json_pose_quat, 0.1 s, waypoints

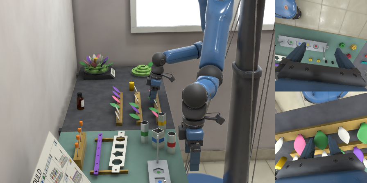R 336 -125 864, 16 0 -99, -1 100 0, 44. L 255 699 1029, 0 0 -100, 0 100 0, 94. Base. Camera 446 1746 1729, -2 -92 -40, -100 2 -1
{"right": {"position": [0.336, -0.125, 0.864], "rotation": [0.080, -0.003, 0.997, 0.000], "gripper": 0.044}, "left": {"position": [0.255, 0.699, 1.029], "rotation": [0.000, 0.000, -1.000, 0.000], "gripper": 0.094}, "base": [0.000, 0.000, 0.000]}

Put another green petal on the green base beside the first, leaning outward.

{"right": {"position": [0.336, -0.125, 0.865], "rotation": [0.078, -0.005, 0.997, -0.002], "gripper": 0.038}, "left": {"position": [0.255, 0.699, 1.028]}}
